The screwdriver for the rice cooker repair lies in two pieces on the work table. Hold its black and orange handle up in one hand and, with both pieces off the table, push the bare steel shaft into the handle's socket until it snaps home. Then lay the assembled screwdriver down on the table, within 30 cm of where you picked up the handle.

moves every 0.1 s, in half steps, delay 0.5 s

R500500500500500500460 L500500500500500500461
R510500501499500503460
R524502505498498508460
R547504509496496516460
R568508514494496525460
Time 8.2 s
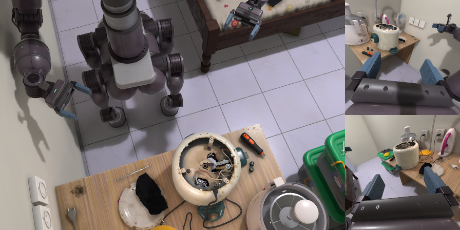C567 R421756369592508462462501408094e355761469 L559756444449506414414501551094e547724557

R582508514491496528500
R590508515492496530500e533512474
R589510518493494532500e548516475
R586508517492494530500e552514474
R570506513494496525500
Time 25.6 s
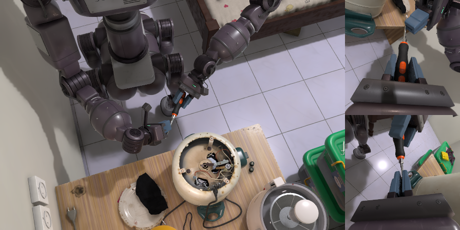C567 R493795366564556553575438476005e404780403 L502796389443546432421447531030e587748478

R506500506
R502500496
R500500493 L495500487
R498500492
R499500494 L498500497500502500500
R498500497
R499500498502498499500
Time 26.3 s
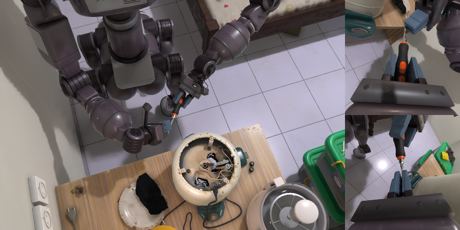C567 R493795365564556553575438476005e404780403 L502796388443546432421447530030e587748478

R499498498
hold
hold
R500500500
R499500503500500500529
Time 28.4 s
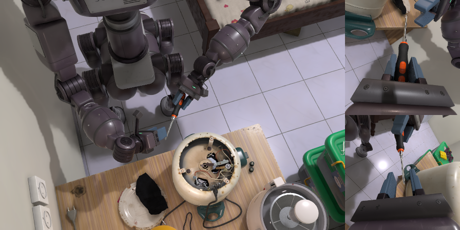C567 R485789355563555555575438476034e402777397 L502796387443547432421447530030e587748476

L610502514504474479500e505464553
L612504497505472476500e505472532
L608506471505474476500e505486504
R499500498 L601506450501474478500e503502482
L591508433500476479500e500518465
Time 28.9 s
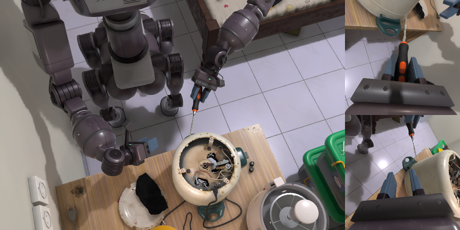C567 R479785345563555555575438476034e399772389 L523796394461557427411457514030e591739489

L581508420500476479500
L573508415500478479500
L568512414499480482500
L566516415499480482500
R501500502 L564522416500482484500
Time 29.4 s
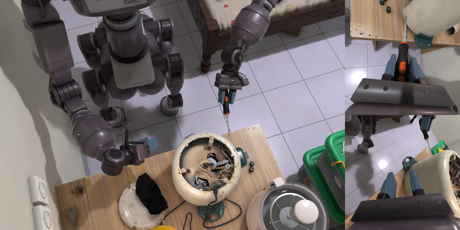C567 R479785345563555555575438476034e399772389 L551798388491564424403476491030e593732494

L557538423501484486500e473550437
L547552433500488488500
L526560457499492494500
L511554475
L501540490
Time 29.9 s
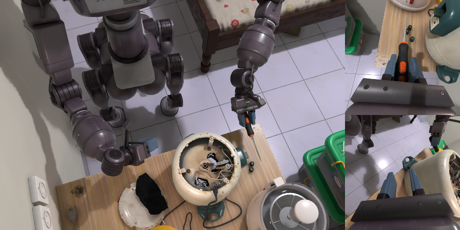C567 R479785345563555555575438476034e399772389 L571802366517563425404493472030e591741479

L500524496
hold
hold
hold
L499502498502500499523
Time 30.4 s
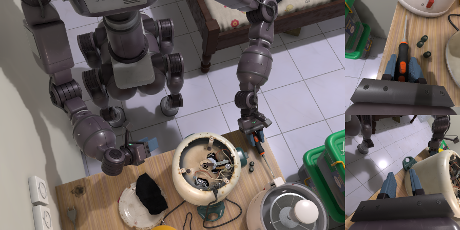C567 R479785345563555555575438476034e399772389 L580815353527562426406499465030e584753466

hold
hold
L498502501
hold
hold
hold
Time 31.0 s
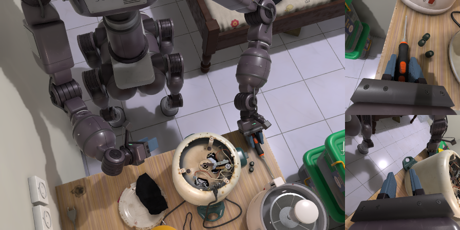C567 R479785345563555555575438476034e399772389 L579817353527562426406500465030e583755465

hold
L497494502
L495482507
L496460516
L492442526
L487432533
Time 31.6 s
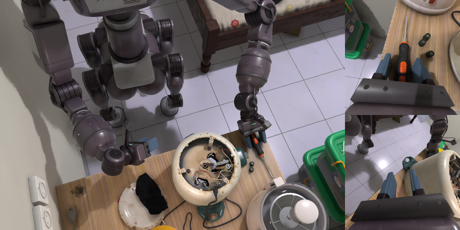C567 R479785345563555555575438476034e399772389 L580817353528562427406500465053e583755465

L485428539e526460540
L485430541e524460541
R500500500 L484434544e522456538
L484446537e520460530
L488460528
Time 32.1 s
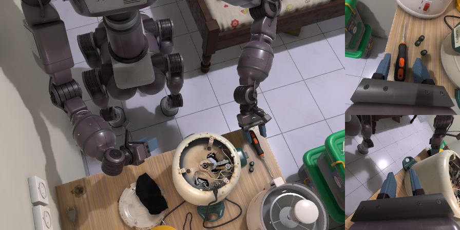C567 R479785345563555555575438476034e399772389 L578808357527562427406500465053e586750469

L494478517
hold
hold
hold
hold
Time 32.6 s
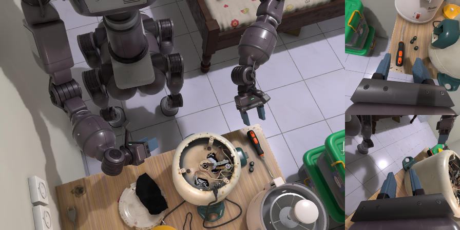C567 R479785345563555555575438476034e399772389 L574791368528562427406500465053e593738478

hold
hold
hold
hold
hold
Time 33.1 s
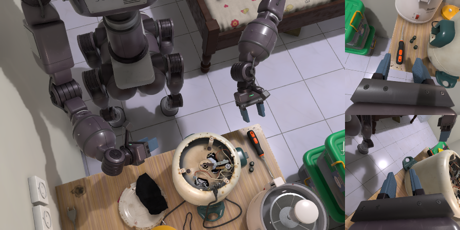C567 R479785345563555555575438476034e399772389 L573789369528562427406500465053e594736480

hold
hold
hold
hold
hold
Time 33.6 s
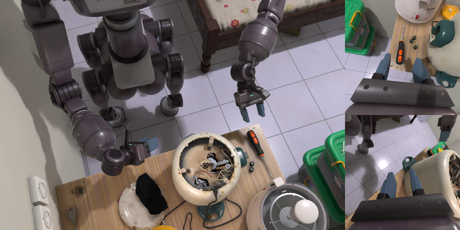C567 R479785345563555555575438476034e399772389 L573789369528562427406500465053e594736480

done
